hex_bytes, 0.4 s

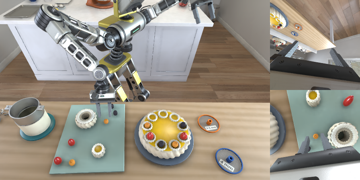R -137 616 463, 3 92 -38, -100 0 -7, 38. L 380 307 863, 35 79 -51, 83 0 56, 110. Camera 692, 1 70 72, 100 -1 0

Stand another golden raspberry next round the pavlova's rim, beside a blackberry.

7747F29767E37EC811A6F800800800800800800000
